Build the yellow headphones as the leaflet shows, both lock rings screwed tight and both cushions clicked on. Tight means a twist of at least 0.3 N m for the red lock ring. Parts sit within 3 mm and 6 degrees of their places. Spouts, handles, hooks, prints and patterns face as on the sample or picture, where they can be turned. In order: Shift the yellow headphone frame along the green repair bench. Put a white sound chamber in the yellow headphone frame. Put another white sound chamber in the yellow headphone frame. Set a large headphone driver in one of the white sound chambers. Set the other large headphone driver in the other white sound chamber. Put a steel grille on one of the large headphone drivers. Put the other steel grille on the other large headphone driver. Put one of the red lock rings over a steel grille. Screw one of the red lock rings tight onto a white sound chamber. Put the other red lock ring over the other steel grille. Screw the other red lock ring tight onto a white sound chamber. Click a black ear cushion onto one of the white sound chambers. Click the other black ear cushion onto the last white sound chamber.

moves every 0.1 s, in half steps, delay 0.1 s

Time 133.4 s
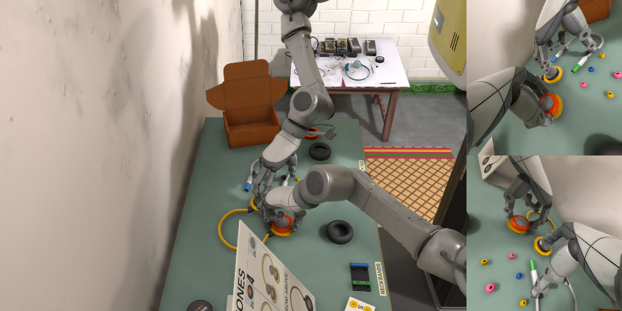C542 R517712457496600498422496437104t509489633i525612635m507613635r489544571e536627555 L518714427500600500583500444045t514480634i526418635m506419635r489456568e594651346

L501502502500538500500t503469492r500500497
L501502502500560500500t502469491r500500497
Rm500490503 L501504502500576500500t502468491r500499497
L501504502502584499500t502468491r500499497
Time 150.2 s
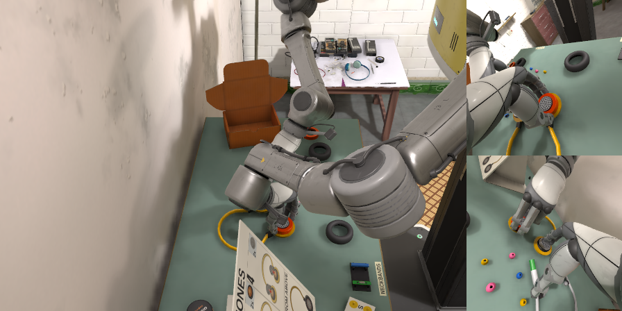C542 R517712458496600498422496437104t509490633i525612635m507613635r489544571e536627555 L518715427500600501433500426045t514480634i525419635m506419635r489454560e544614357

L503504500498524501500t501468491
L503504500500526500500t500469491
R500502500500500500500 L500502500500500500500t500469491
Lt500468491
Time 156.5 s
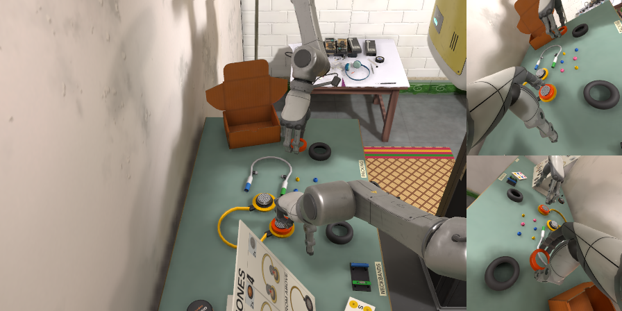C542 R531706488501600500459501409046t513518634i526580636m507580635r489544564e540606583 L526706413500600499547500412104t509510633i526388635m506388635r489456571e583616329

R449500410500472503500t501516498r500501497e442476400
R448500411500466500500t501516498m500494499
R445498413500460500500t501516498r500501498
R443500418498456501500t501516498r500501499
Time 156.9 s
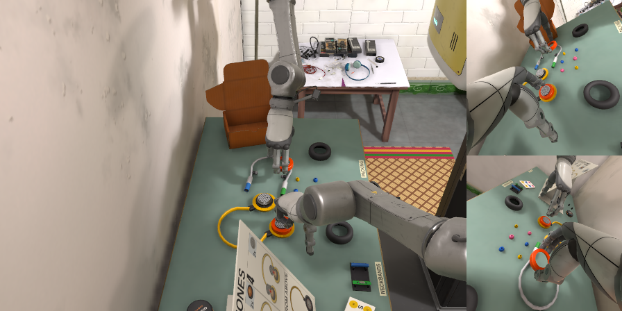C542 R519706469501600501484501401046t513518634i526580636m507580635r489546561e528600559 L526706413500600500547500412104t509510633i526388635m506388635r489456571e583616329

R443500420498452501500t501516497
R444502425500450500500t500516497m500494498
R451504434500456500500t500516497
R461506446498464501500t500516497
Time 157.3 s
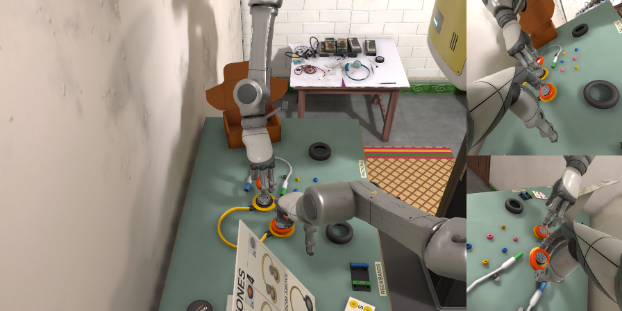C542 R505707451501600500522500402046t513518634i526580636m507580635r489546560e523597533 L526706413500600500547500412104t509510633i526388635m506388635r489456571e583616329

R475510466498476501500t500516498
R485510481500486500500t500516498
R494508492500494500500t500516498
Rt500516498
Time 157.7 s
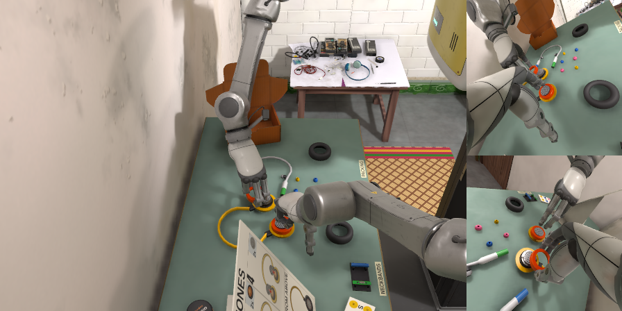C542 R502709447501600500532500405046t513518634i526580636m507580635r489546560e524600523 L526706413500600500547500412104t509510633i526388635m506388635r489456571e583616329

Rt500516498
R503500503t500516497
Rt500516497i499492499
Rt500516497
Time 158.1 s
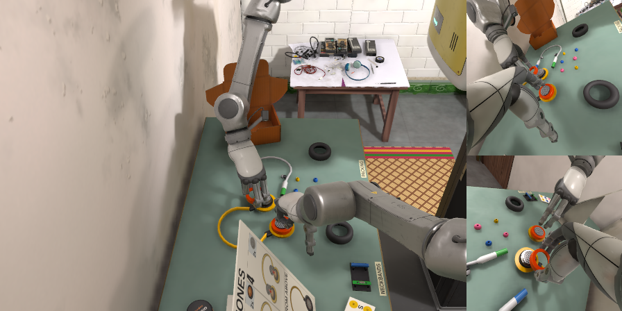C542 R502709447500600500531500405046t513518634i526580636m507580635r489546560e524601524 L526706413500600500547500412104t509510633i526388635m506388635r489456571e583616329

Rt500516498
Rt500516497
Rt500515497
Rt500516497
R504502502t500515497 L501502502
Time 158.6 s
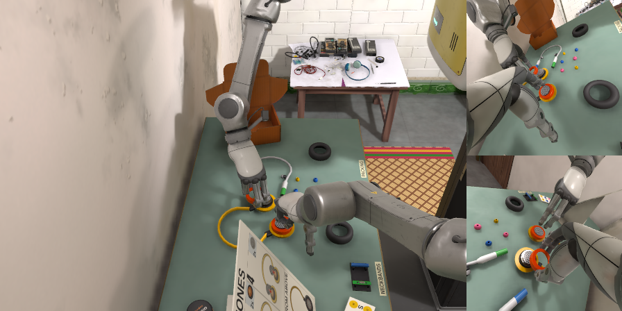C542 R502709447500600500531500405046t513518634i526581636m507580635r489546560e524601524 L526706413500600500547500412104t509510633i526388635m506388635r489456571e583616329

R518504506t500515498 L500510500
R530510509t500515498 L500520500
R526518507t500515498 L498524501
R517524504t500516498 L498524501
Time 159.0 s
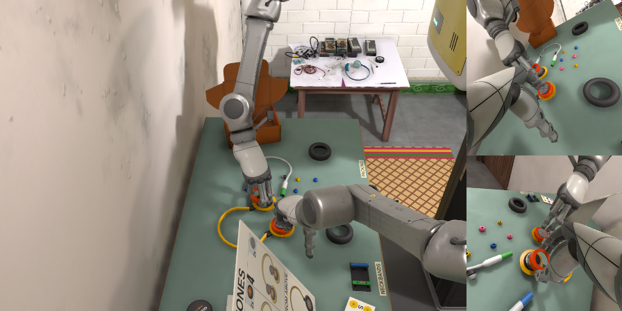C542 R506711448500600500531500405046t513518634i526581636m507580635r489546560e524601526 L525710413500600500547500412104t509510633i526388635m506388635r489456571e583618329

R507524502t500516498 L500522500
R503520500t500516497 L500518500
R503512500t500516497 L501516502
R501506502498500501500t500516497 L503520500
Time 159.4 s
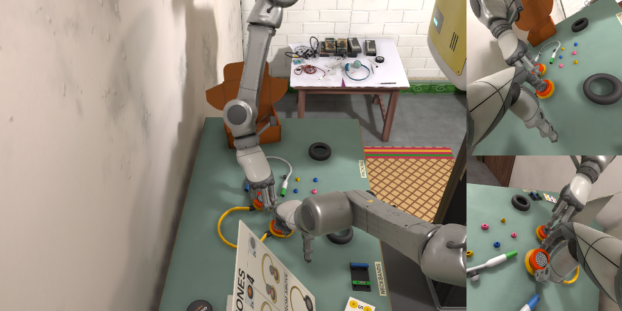C542 R507714448500600500531500405046t513518634i526581636m507580635r489546560e525605525 L525712413499600501547501412104t509510633i526388635m507387634r489456571e583620330

Rt499515498 L503520500m500500501
Rt500516498
R500504500t500516498 L503516500496498495500
R500504500500500500500t500517498 Lm500499502
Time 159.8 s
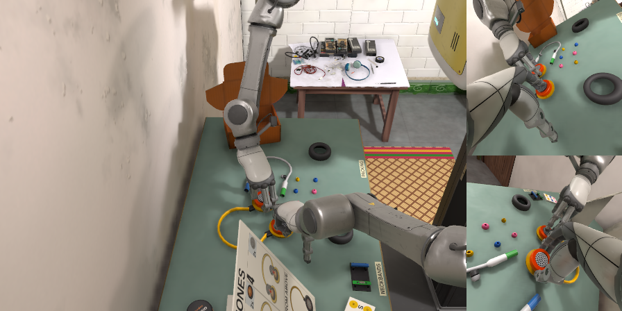C542 R507714448500600500532500405046t513518634i526580636m507580635r489546560e525605526 L524713413498600503548504412104t509510633i526388635m507388634r489456571e584621330

Rt500516498m500495499
R501504502500502500500t500520496i499491498m500493498
R500502500500512500500t501530493i498486497m500488497r500500501 Lm500499502
R500502500500526500500t502533491i498484496m499487496
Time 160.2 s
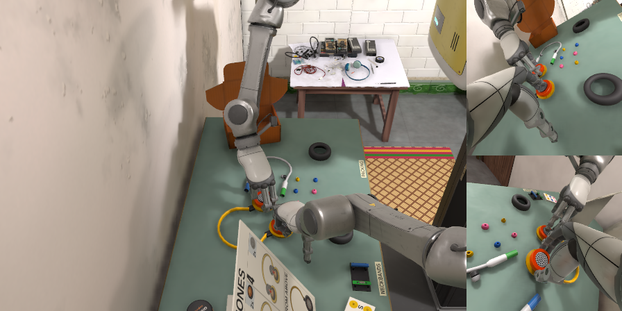C542 R507714448500600500528500404045t513518634i526580636m507580635r489546560e525605526 L524713413497600503548504412104t509510633i526388635m507388634r489456571e585621330

R501502502499544498500t502534491i498483496m499486496 Lm500498503
R500502503497562500500t502534491r500500499
R498502501498578501500t502533491
R498502501500588500500t502534491
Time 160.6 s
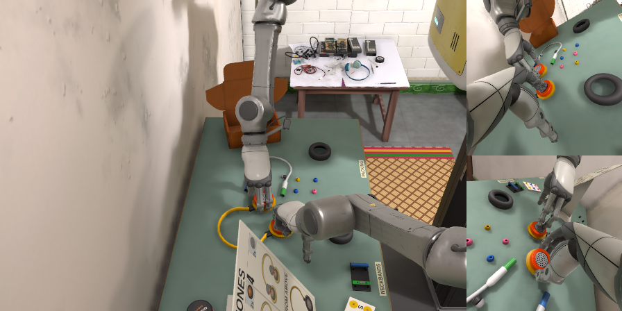C542 R507714449500600500478500402043t513518634i528579635m506577634r489546560e525607536 L524712413497600503548504412104t509510633i526388635m507388636r489456571e585621330

R501502502500592500500t502534491e516548541 Lm499497501
R502502499498590501500t502534491m500492498 Lm500499501
R502500499498568501500t502533491e515544509 Lm500503501
R502500499498544501500t502534491 Lm500506501
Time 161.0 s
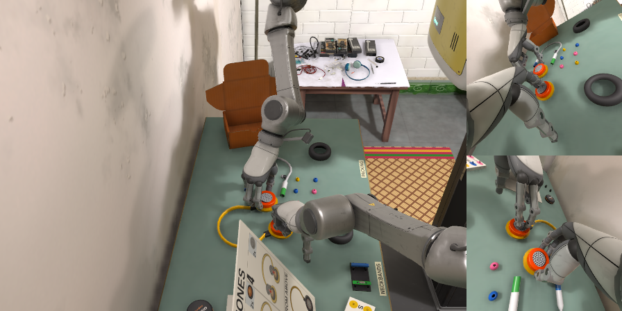C542 R507714449501600500430501428041t513519634i528579635m506574634r489546560e529617542 L524713413497600503548504412104t509510633i526388635m506380635r489456571e585622330

R502502496500534503500t502534490 Lm500508502
R502500496498534501500t502533491m500494498 Lm501510502
R502502496500534500500t502533491i497483496 Lm501511502
R502502496500536500500t502533491i497482496e506518482 Lm501512502
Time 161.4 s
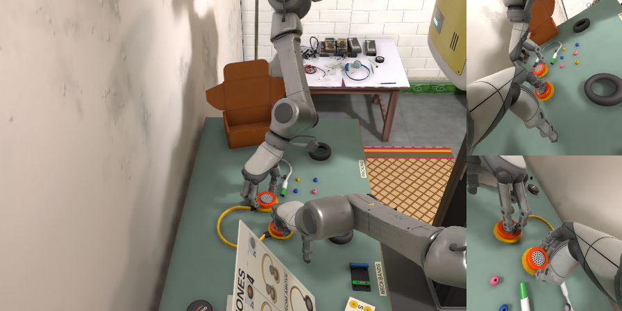C542 R507714449501600500417500444040t514520634i527580635m506574634r489546560e531621541 L524713413498600503548504412104t509510633i526388635m506382634r489456571e584622330

R502502496500556500500t502533491 Lm501512502
R502502496498576501500t502533491e520548458 Li499500500m501512503
R502502496500582503500t502532491m500495498 L507516496m501512503
R502500496501574502500t501530491m500498499e522544448
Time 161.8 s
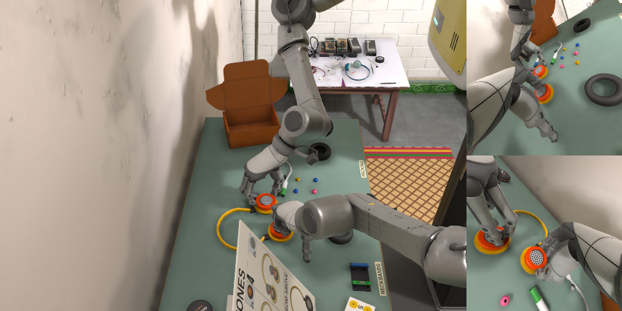C542 R507715449500600499401500489034t514524633i527580636m507569632r489546560e534630535 L524712413497600503548504412104t509510633i525388635m506387635r489456571e585622330

R502502496501548502500t501531491i496476495m500492498
R500502497501524502500t501530491i497476494 Li501500500m501509502
R500500497501514502500t501530491
R500500497500510500500t501531491
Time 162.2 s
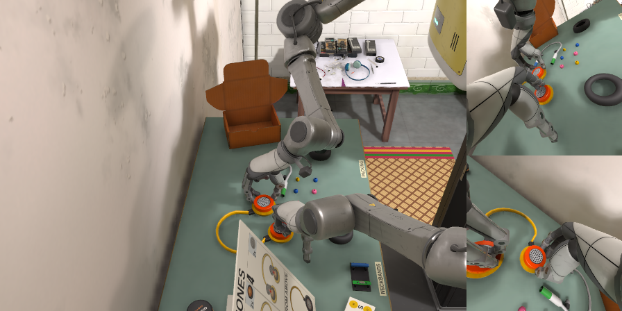C542 R507715449500600500401500514033t514524634i527579636m507567632r489546560e537634530 L524713413497600503548504412104t509510633i526388635m507388635r489456571e585622330

R500500497500510500500t501531491m499495498 L506516498m501508503
R500500497500510500500t501524494i497483496m500496498
R500500497500504500500t500508498i499494499m500499499
R500502497500496500500t500500499i500501500m500501500
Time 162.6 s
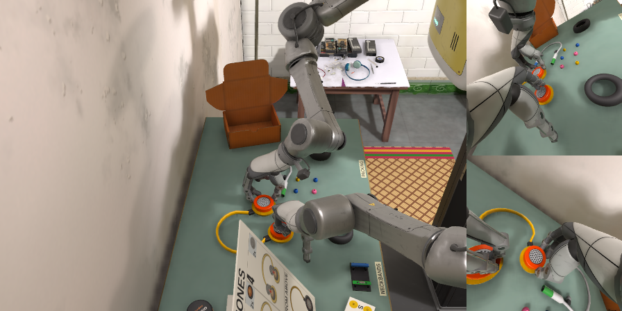C542 R507715449500600500402500518035t514522634i527580636m507567632r489546560e537635528 L524712413497600503548504412104t509510633i526388635m507388635r489456571e585622330

Rt500500499m500501500
R500500497500498500500t500501500m500501500 Lm500507502
R500500497500488500500t500500501i500501500m501501500
R502500496500472500500t500498500i500503500m501504500e487478516
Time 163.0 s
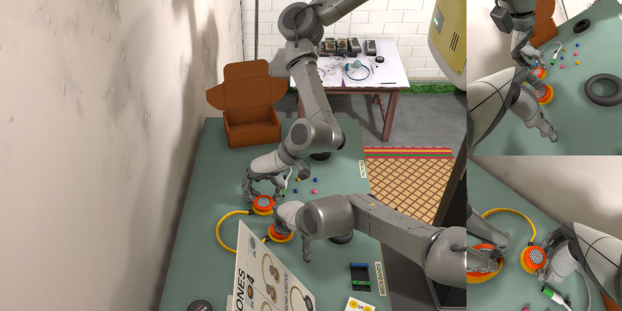C542 R507715449500600500401500511039t514521634i527582636m507569632r489546560e537635529 L524712413497600503548504412104t509510633i526388635m507388635r489456571e585622330

R503500497500452500500t499495500i499506500m501512502r500499503 Lm500506502
R503500497499434498500t499493500i499508499m500519502r500499506e476456543
R502502499499416498500i498507499m500521502r500499506
R498502501499402498500m500513501r500499506e474436550
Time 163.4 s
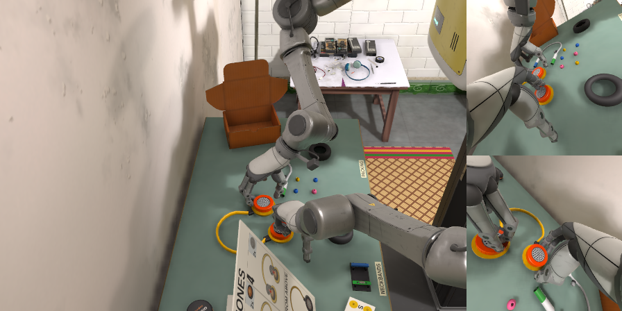C542 R507715448500600501409500459061t513514634i526592635m507590635r489545566e532626537 L524712413497600503548504412104t509510633i526388635m507388635r489456571e585622330

R498500504497398500500i499500500m500501500r500499505
R500500503497396500500m500496500r500499504e475432520 Lm500506502
R501500502499396498500i500497500 Lm500505502
R501500502499396498500i501495500
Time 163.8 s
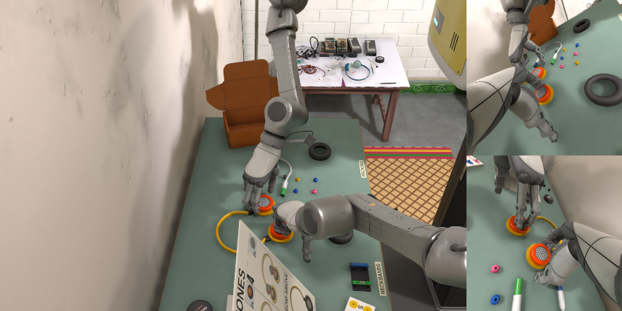C542 R507715448499600500463500407062t513513634i525594635m506589635r489544571e527612540 L524712413497600503548504412104t509510633i526388635m507388635r489456571e585622330

R501500502499396498500i501494500m500498500
R503500503500396497500i501494500m501498500
R501500502500398497500i501493500e500486418 Lm499505502
R500498500499398498500e512524426
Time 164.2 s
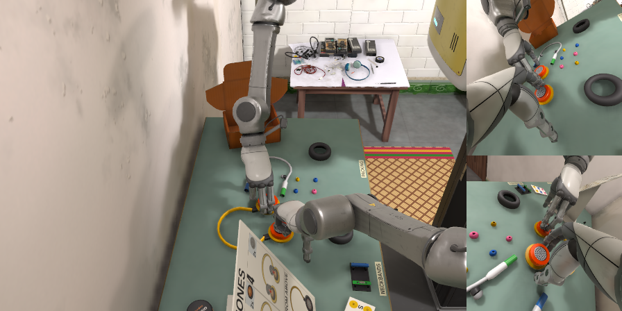C542 R507715448499600499530500405060t513513634i525593635m507588635r489544571e525605527 L524712413497600503548504412104t509510633i526388635m508387635r489456571e585622330

R501500504502408499500i501492500e521548437
R502502509502424499500t500501500i501497500m500498500e524556447 Lm498507502
R502502509502448499500t501504500i501499500m499495500e519546456 Lm498509502
R502502506503468497500i501499500e519532469 Lm498511503
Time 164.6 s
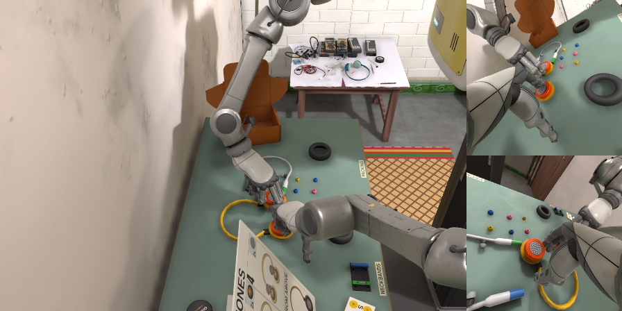C542 R507714448499600499576500435059t513515634i524595635m507585635r489544571e529615516 L524713413497600503548504412104t509510633i526388635m507383635r489456571e585622330

R504502505502484499500t501504500i502499500m500495500 Lm498512503
Rt501504500m500495500 Lm498513503
R502502506m500495500 Lm498514502
Rt500503500m500495500 Lm498515502
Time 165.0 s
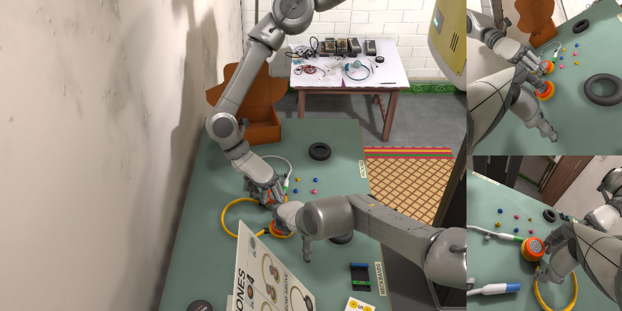C542 R507714448500600499580500440052t514520634i523597635m507579635r489544571e530617514 L524713413497600503547504412104t509510633i526388635m507383635r489456571e584622330

Rt500503500i503498500m500495500
Rm500495500 Lm499515502
Rt500503500m500495500 Lm499515502
Ri503498501m500495500
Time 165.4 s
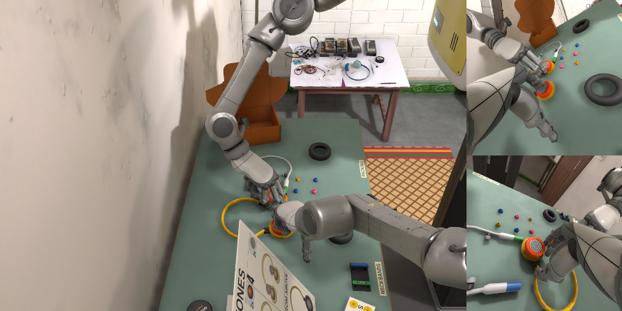C542 R507714448500600499580500440046t514523634i523597635m507572635r489544571e530617514 L524713413497600503548504412104t509510633i526388635m506388635r489456571e584622330

Rt500503500m500495500
Rm500495500 Lm500509503
Rt500503500i503500500m500495500 Lm500507503
Rm500495500 Lm501506503
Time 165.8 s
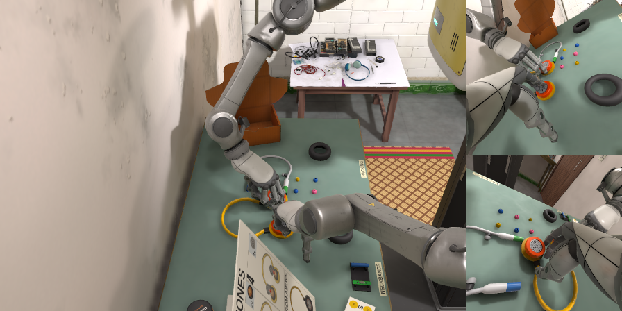C542 R507714448500600499580500440040t514525634i523598635m507566635r489544571e530617514 L524712413497600503548504412104t509510633i526388635m506392635r489456571e585621330

Rt500503500m500495500 Lm501505503
Rt500503500m500495500 Lm501504503
Rm500495500 Lm501503502
Rt500503500m500495500 Lm501502502
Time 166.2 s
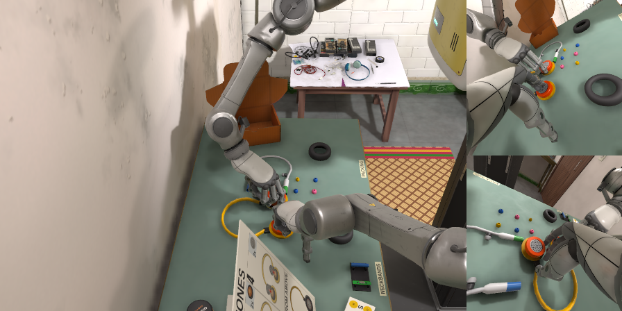C542 R507714448500600499580500440033t515529634i523598635m507559635r489544571e530617514 L524712413497600503548504412104t509510633i526388635m506391636r489456571e585621330

Rt500503500m500495500 Lm501501502
Rm500497500 Lm501501502
Rt500503500 Lm501500502
Lm501499501
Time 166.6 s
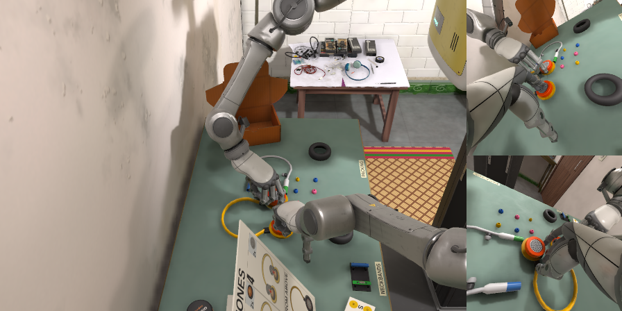C542 R507714448500600499580500440028t515532634i523598635m507555635r489544571e530617514 L524712413497600503548505412104t509510633i526388635m507391636r489456571e585621330

Rt500503500
Rt500503500 Lm500499501
hold
Rt500503500
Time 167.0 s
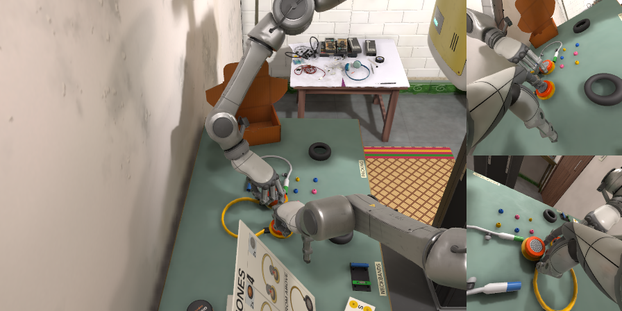C542 R507714448500600499580500440025t516535634i523598635m507555635r489544571e530617514 L524713413497600503548504412104t509510633i526388635m507385635r489456571e585622330

hold
Rt500503500 Lm500505502
Rt500503500 Lm500506502
hold
Rt500503500 Lm500507502
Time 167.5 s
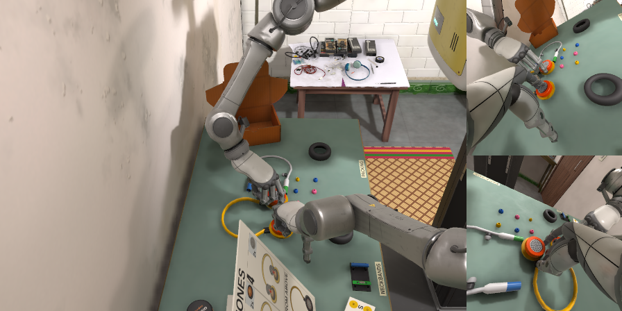C542 R507714448500600499580500440020t517540634i523598635m507555635r489544571e530617514 L524713413497600503548504412104t509510633i526388635m507385635r489456571e585622330

hold
Rt500503500
Rt500503500 Lm500508502
hold
Rt500503500
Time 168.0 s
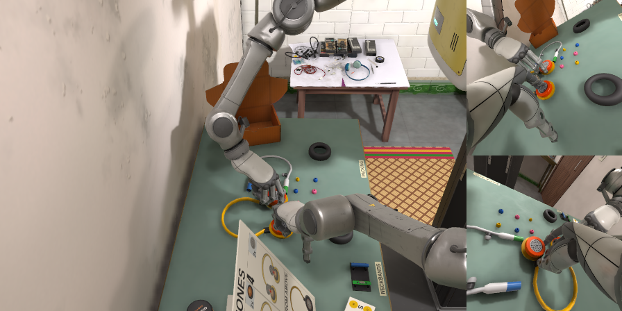C542 R507714448500600499580500440017t517544634i523599635m507555635r489544571e530617514 L524713413497600503548504412104t509510633i526388635m507385635r489456571e585622330

Lm499509502
Rt500502499i502496501m500498499
Rt501511495i502491501m499493496r500500498
Rt502522489i501485500m499488493r500500497 Lm500509502
Rt502524488i501483500m499487493r500500497
Rt502520490m499489494r500500497 Lm500510503
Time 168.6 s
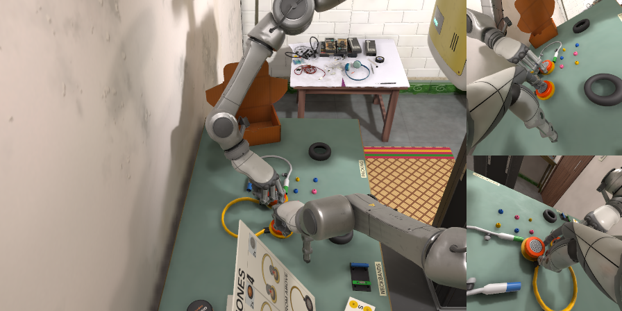C542 R507714448500600499580500440005t519552631i523596635m507550633r489544569e530617514 L524713413497600503548504412104t509510633i526388635m507386635r489456571e585622330

Rt501512494i501489500m499495497
R505504503t499499500i500497500m501504502r500500501
R508504501t499493503i499500500m501508504
R509504498t499493503i500501500m501507503 Lm499511502
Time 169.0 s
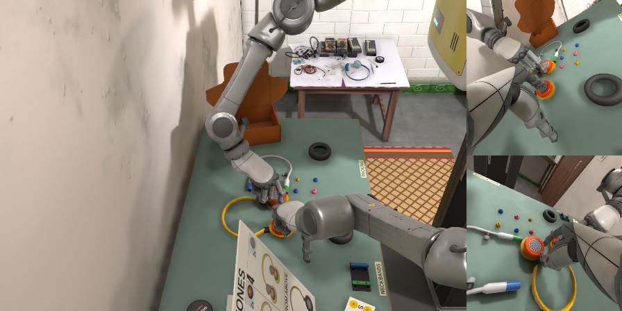C542 R507714448500600499580500441000t520557628i523596635m506545630r489544567e530617514 L524712413497600503548504412104t509510633i526388635m507386635r489456571e585622330

R509504498t499494502m501506502
R510504497i500502500m501505502
R510506497t499492502i500504500m501507502
R510506497500500500500t496480504i501507500m501515504r500500501
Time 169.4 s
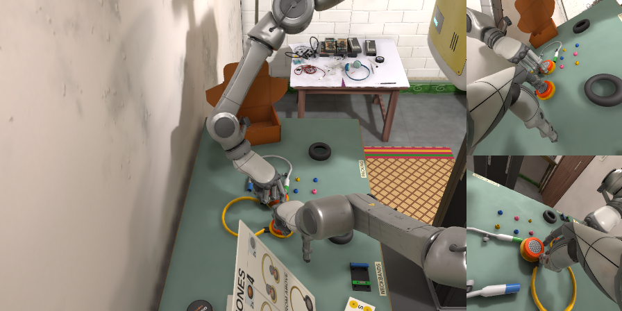C542 R508714448500600500581500441005t519553630i523599636m506548630r489544568e530616514 L524712414497600503548504412104t509510633i526388635m507387635r489456571e584622330

R510506497t494467504i502510500m502522505r500500502 Lm500511502
Rt494462503i502510500m501525504r500500502
R503502497t496477501i501505500m500523501r500500502
Rt498488500i501503499m500519500
